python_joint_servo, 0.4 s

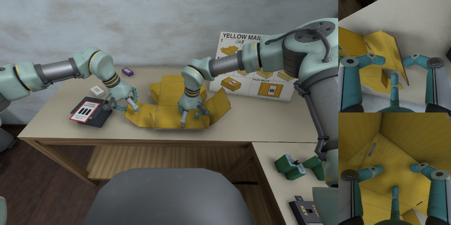R joints 106 16 -126 91 -92 68 132, 521 -85 14, 1 1 -100, -8 100 1, 66, tips 0 -38 143, 38 24 143, -34 22 144. L joints 91 42 -95 97 -108 84 133, 536 164 64, 7 -28 -96, -22 93 -29, 41, tips 0 25 132, 26 -15 132, -26 -15 132. Torso joints 283. Base. Head 0 48. Camera 101 1 516, 67 0 -74, 0 -100 0
right.servo_j([1.845, 0.284, -2.208, 1.587, -1.605, 1.194, 2.300])
right.gripper.move(0.066)
right.move_thumb(0.000, -0.038, 0.143)
right.move_index(0.038, 0.024, 0.143)
right.move_middle(-0.034, 0.022, 0.144)
left.servo_j([1.589, 0.731, -1.650, 1.685, -1.877, 1.459, 2.313])
left.gripper.move(0.041)
left.move_thumb(0.000, 0.025, 0.132)
left.move_index(0.026, -0.015, 0.132)
left.move_middle(-0.026, -0.015, 0.132)
torso.move(0.283)
base.move(0.000, 0.000, 0.000)
head.move(0.001, 0.839)

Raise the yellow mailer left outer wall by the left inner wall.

right.servo_j([1.818, 0.279, -2.224, 1.582, -1.622, 1.177, 2.317])
right.gripper.move(0.075)
right.move_thumb(0.000, -0.037, 0.142)
right.move_index(0.045, 0.024, 0.146)
right.move_middle(-0.044, 0.019, 0.146)
left.servo_j([1.548, 0.780, -1.659, 1.673, -1.879, 1.427, 2.259])
left.gripper.move(0.043)
left.move_thumb(0.000, 0.030, 0.133)
head.move(-0.001, 0.838)
